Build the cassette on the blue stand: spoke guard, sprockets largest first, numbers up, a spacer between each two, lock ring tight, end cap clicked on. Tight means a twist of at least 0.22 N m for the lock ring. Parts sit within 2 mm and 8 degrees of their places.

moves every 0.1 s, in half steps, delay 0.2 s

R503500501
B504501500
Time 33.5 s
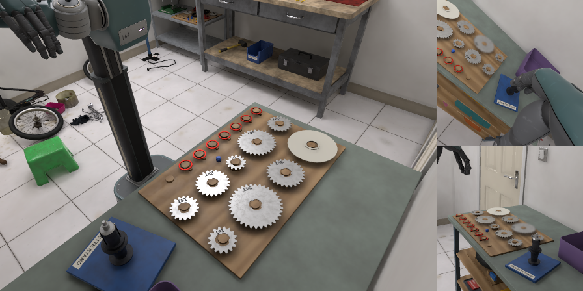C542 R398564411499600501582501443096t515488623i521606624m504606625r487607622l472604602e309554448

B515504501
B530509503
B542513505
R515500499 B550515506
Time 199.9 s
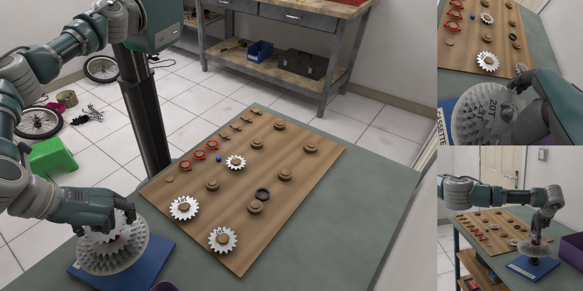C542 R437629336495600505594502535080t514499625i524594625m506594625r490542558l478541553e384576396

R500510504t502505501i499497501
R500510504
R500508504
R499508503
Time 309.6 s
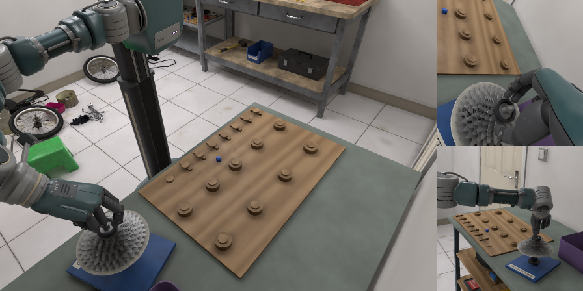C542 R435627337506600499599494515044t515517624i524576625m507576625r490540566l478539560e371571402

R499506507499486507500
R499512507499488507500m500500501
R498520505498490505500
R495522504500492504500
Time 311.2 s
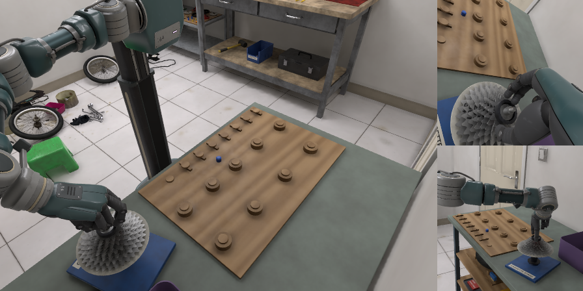C542 R435628336503600499596497529042t515517624i524576625m507572623r490540566l478539560e378573398

Rm499514506
Rm499510506
Rt500505500i500495500m500499503
Rm500498502
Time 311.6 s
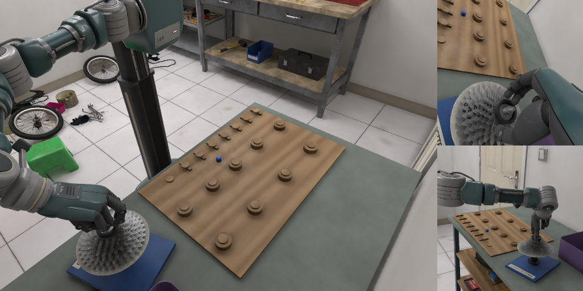C542 R435628336503600499596497529042t515517624i524576625m506572624r490540566l478539560e378573398

R499532498i500495500m500498502
R495532498t500504500i500496500
Rt500501500i500499500m500504504r500500499l501500499
Rt500505499i500499499m500503503r500500497l501500498
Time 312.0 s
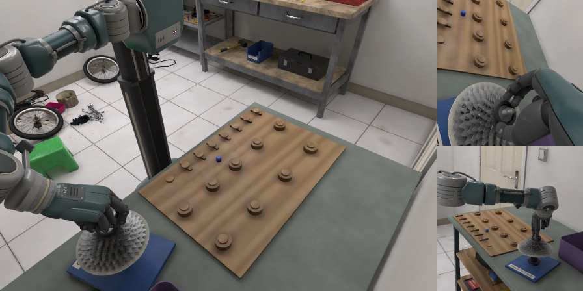C542 R437629336503600499596497529034t515521624i524571625m506567621r490540566l478539560e379573398

Rl501500497
Rt500505500i500497500m500501504r500500497
Rr500500497l500500497
hold
hold
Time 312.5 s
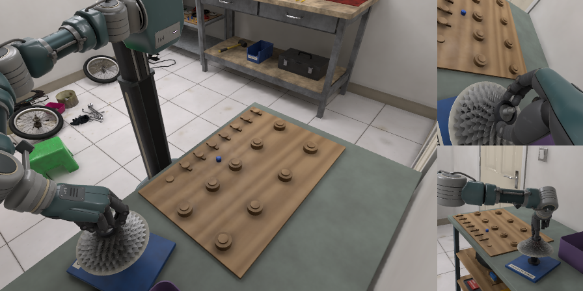C542 R436629336503600499596498529033t515522624i524571625m506569620r490540564l479539558e378573398

Rr500501498l500501498
R492522497502518508500t501509498i499495499m500499504l500501499
R492516497503544507500t501510498m500498504r500502499
R492512497503562507500t501511498i499494499m500497503r500501500
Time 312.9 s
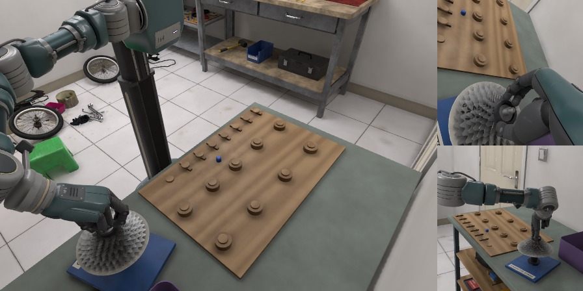C542 R436629336503600499596498529033t515522625i524571626m506569621r490540561l479539555e378573398

R491510500505568506500t499505499i499495499m500499503r500500501l501500501
R493510499504568505500t499504499m500498502r500500502l501500502
R494510501504568503500t499503499i500495499m499497501
R492508502504568503500t499504499i500495499
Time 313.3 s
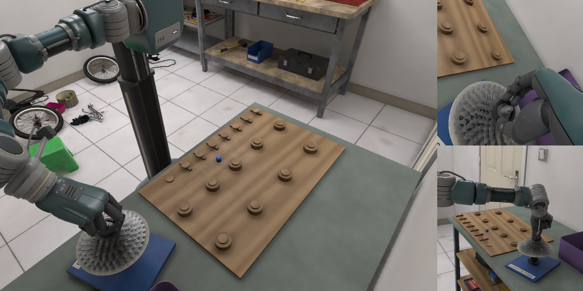C542 R436628336501600501599499486026t516528623i523570625m507569623r490541561l479540555e370571403

R493506503504570503500t499504499i500494499m499497500r500500499l500500499
R493506503504570503500t500504499
R493504503505568502500t500505499i499493499m500498500r500500498l500500498
R493504503504568500500t500506499m500497500r500501498l500501498
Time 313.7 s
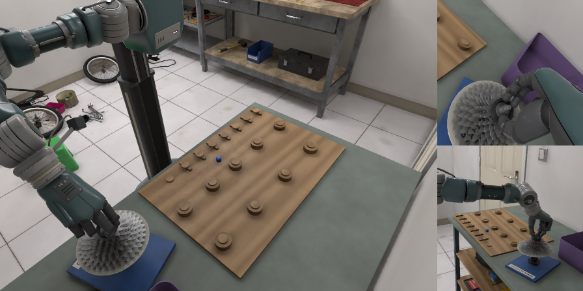C542 R436628335501600502581500442022t516531623i524569625m506566623r490541561l479540555e362568409

R495504503503568501500t500505499m500498500r500500497l500501498
R495506503503570501500t500502500i499495499m500500501r500501497l500501498
R495506503503570501500t499499500i499496499m500502501l500501498
R495504503504570503500t499497500i499498499m500504501l500500499
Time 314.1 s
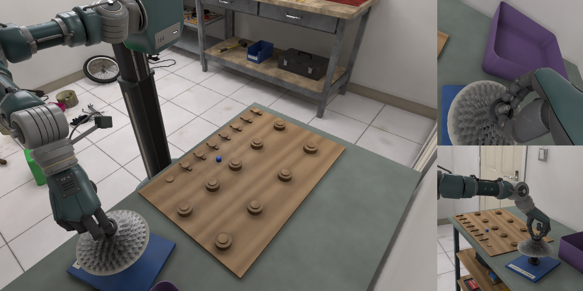C542 R436627336503600503546501411020t516531623i525569626m506564623r490542558l478541553e361565410

R494504501504568503500t499496501m500504502r499500501l501499501
R495504503503568501500t500496501i499500500m500504502r499499503l501499502
R495504504504568500500t500497501i499501501m500504503r500498508l501498507
R500498504500498500500m500504502
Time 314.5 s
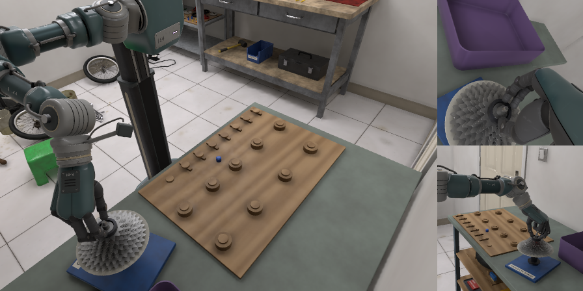C542 R435627335504600502499502400023t515528624i524567625m506565623r490542558l479541552e364566407

Rt500498500m500501500
Rr500500502
R502498504l500500501
hold
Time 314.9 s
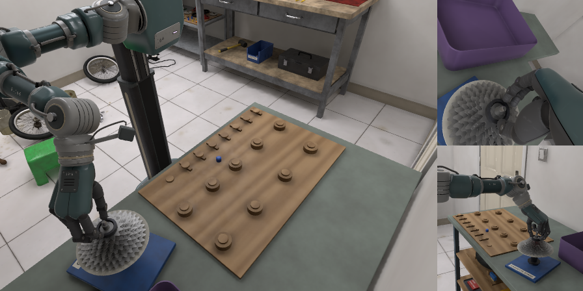C542 R435627335504600502494502400028t515526624i523569626m506569626r490540565l479539559e365567406

Rt500499500i501501499m500501500
R502498504500494500500t500493500i501507499m500507500
R500498504500488500500t500492500i500509500m500508500
R499498503498484501500i500506500
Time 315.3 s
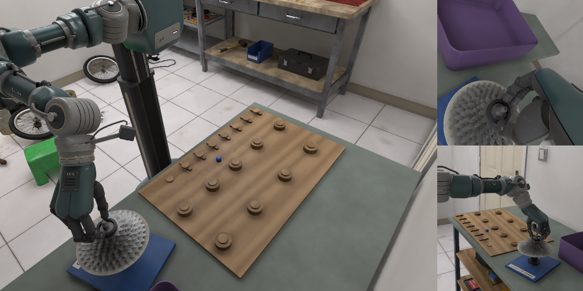C542 R435627335504600502494503400030t515525624i524569625m506569625r490540566l479539560e366567406

R499498503497484499500m500502500
R499498503499488498500
hold
hold
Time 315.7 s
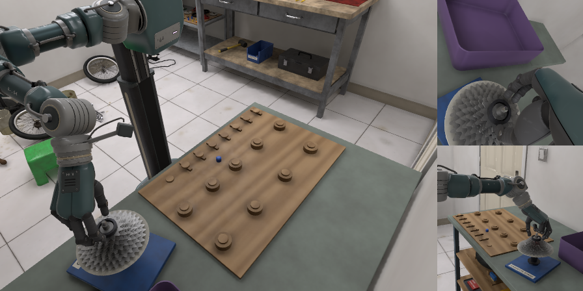C542 R435627335504600502505502400044t515517624i524576625m506576625r490540566l479539560e364566407

hold
hold
hold
R496500502
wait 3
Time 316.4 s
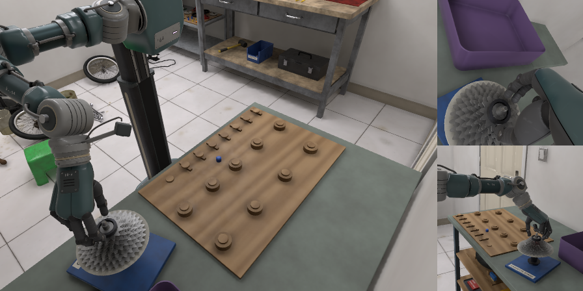C542 R435627335504600502506502400044t515517624i524576625m506576625r490540566l479539560e364566408

R500498504498466501500
R500498504496430500500
R497498504495418498500
R499498503494422496500
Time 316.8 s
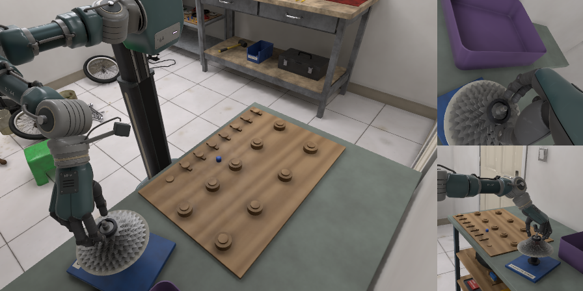C542 R435628335504600503515502401044t515517624i524576625m506576625r490540566l479539560e363565409

R501496502496428495500e496512502
R501496502496428495500
R502498504495426498500
R502498504495422498500
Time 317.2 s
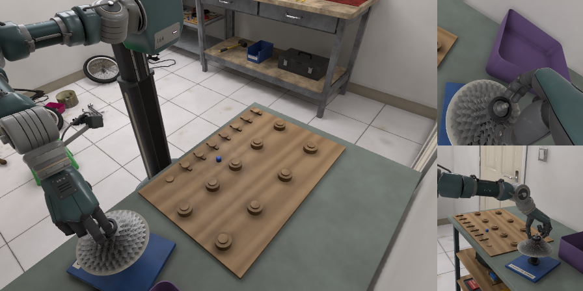C542 R435627335504600503565499424044t515517624i524576625m506576625r490540566l479539560e360564411

R502498504495414498500
R502498504494406496500
R502498504492402497500
R502498504494410496500
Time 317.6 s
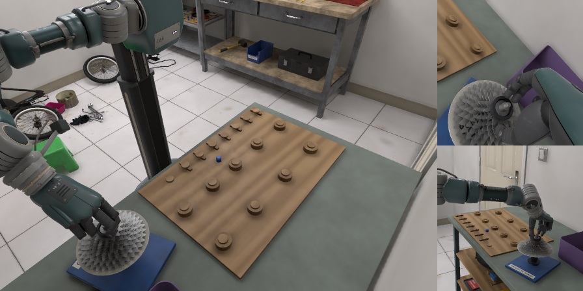C542 R434627335504600502595497470044t515517624i524576625m506576625r490540566l479539560e365569407

R502498504496444497500
hold
hold
hold
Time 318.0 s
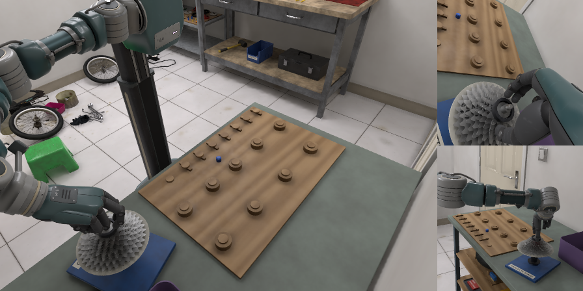C542 R435627335505600502596494528044t515517624i524576625m506576625r490540566l479539560e378573398

hold
hold
hold
hold
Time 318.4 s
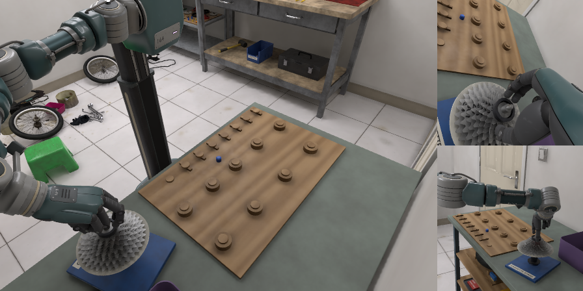C542 R435627335505600502596494529044t515517624i524576625m506576625r490540566l479539560e378573398

R500500504
R504506505
R507510505
hold
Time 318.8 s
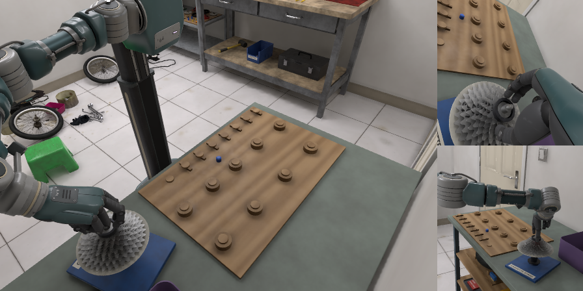C542 R435628335505600502596495529044t515517624i524576625m506576625r490540566l479539560e378573398

hold
R500498504
hold
hold
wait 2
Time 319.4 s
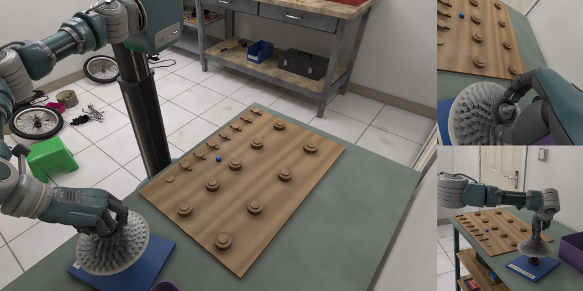C542 R436629335505600502596495529044t515517624i524576625m506576625r490540566l479539560e378573398

R498496505
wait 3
Rt500503500i500498500m500497500
R499500503t500505500i500496500m500495500
R499502503i500496500m500498500
R499504503t500504500i500496500m500500499
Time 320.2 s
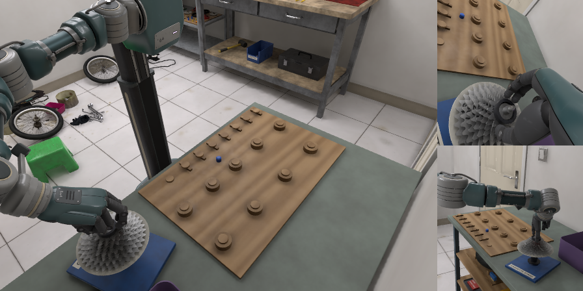C542 R436629336505600502596495529044t515518624i524576625m506576625r490540566l479539560e378573398

Rt500503500i500501500
Rt500499500i499500500m500499500
Rt500503500i499498500m500496500r500500499l500500499
Ri499496500r500500497l500500497
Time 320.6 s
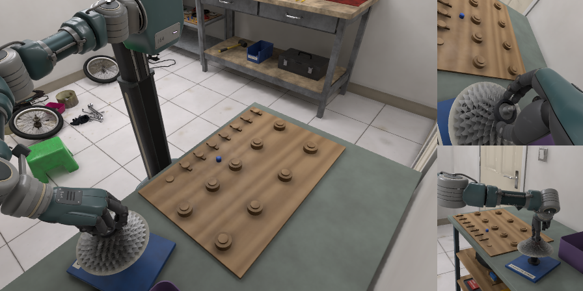C542 R436629336505600502596494529037t515522624i524574625m506575625r490540566l479539560e378573398

Rl501500497
Rr500500497
Rt500503499r500500497l501501498
hold
hold
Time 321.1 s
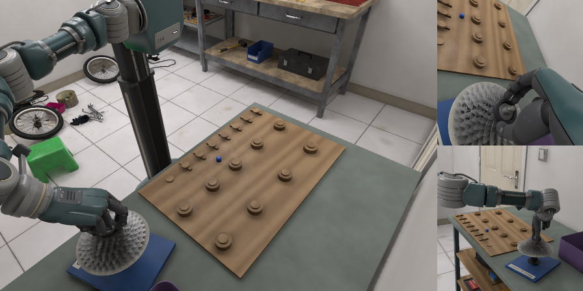C542 R436629336505600502596494529036t515523624i524573626m506574625r490540562l479539556e379573398

R497502504500504500500t501507499i500496499m500496499r500501498l500501499
R497502504501526502500t502518496i499490498m500490497
R497502504504550503500t503531490i498484496m499484495l500501498
R497502504504564503500t504534487i498482495m499482494r499501498
R497502504504568503500t504535487i498480495m500481494l500500498
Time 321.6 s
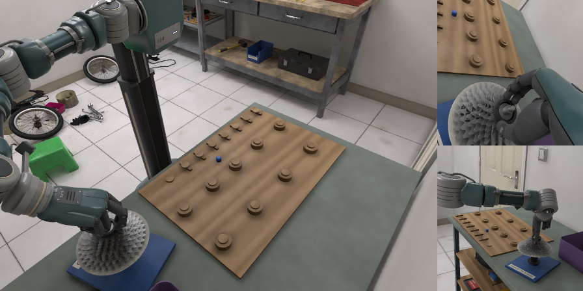C542 R436629336505600502598495517034t515524624i524573625m506573625r490541560l479541554e376573399

R498502501504568503500r500501498l500501498
R498504501505568502500t504533487r500501498
R496504502505570502500t503531489i497484496m499484495
R496506502504570505500t503526491i497488497m499487496
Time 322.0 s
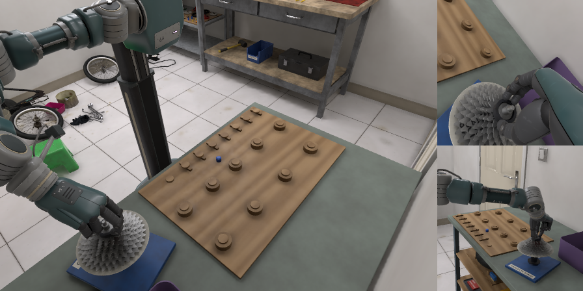C542 R436629336505600502595496471032t515525624i525571625m507572625r490542557l478542552e366569406

R498508501504568505500t502515495i498491498m499488496r500501499
R496508500504568505500t502510497i498494498m499491497
R496506500505568502500t501507498i498496499m499493498
R494506501504568503500t501505499i499497499m499494498
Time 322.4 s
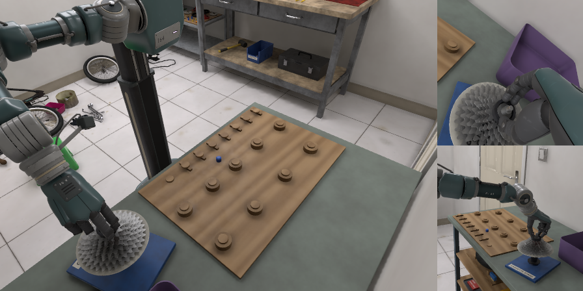C542 R436628336505600502575498434025t515531623i525568625m507572625r490543556l478542551e362564410

R494506501504568505500t501504499i499498500m500495499
R495506503504570505500t501506499i499498500m500495499
R495506503506570504500t501508498i499497500m500495499
R495504503506568504500
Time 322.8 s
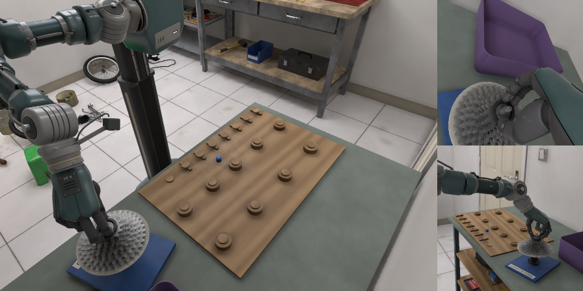C542 R436628336506600502531501405025t516529623i524567624m506570624r490543556l478542551e362561410

R495504503506568504500t500507498
R495506503506570504500t500506498i499499500m500497499
R495506503506570504500t501504499i499500500m500498499
R494504505506568504500t501503499i499501500m500499500
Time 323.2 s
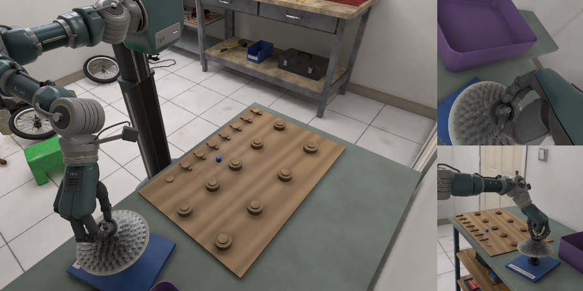C542 R437628336506600502483503401024t515529623i524566624m506569624r490543556l478542551e367565406

R494504505506568504500
R495504504506570504500
R497504504508570503500t502505499
R497502504508564503500t502506499m500499500
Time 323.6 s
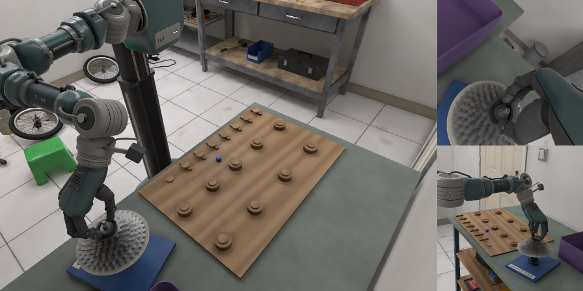C542 R436628335506600502439505421025t514527623i524565624m506568624r490543556l478542551e376572400

R497502504505542502500t503507499i499501501
Rt502506499i499499500m500497499
Ri500498500
Rt502504500m500498500
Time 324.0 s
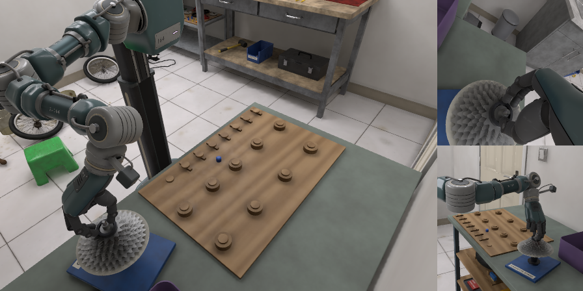C542 R436628335506600503416506447022t514530623i524566624m506567624r490543556l478542551e385578395

R499498503500500500500t501502500i500500501m500500501
Ri499499501m500499501r500499501l500499501
Rt501503499
Rt501504500i500498500m500498500
R499498503r500500501
Rt502505499m500498499
Rt502506499i500497500m500497499
hold
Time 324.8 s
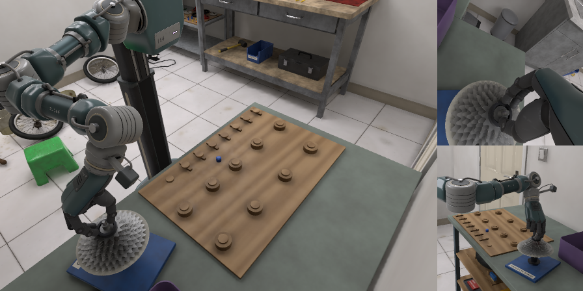C542 R436627335506600503415506448020t514530624i524564625m506565625r490542557l478541552e386578395

hold
R500502504500496500500t501503500i500499500m500499500
R500504504500490500500t500500499i500501500m500501500
R500506504500486500500t500499500i500502500
R500506504500484500500t500498500i500503500m500502500
R500506504501488502500t500497500i500504500m500503500
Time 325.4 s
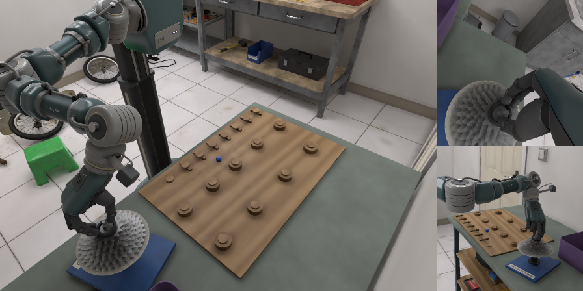C542 R436627335506600503416506446020t514530624i524564625m506565625r490542558l478541552e385578395

Rt500496500i500505500m500504500
R501504502t500490500i500512501m500509500r500500502l500500502
R499502503502498499500t501487500i500515501l500500503
R500502504t501485500i500510500r500497504l500499503
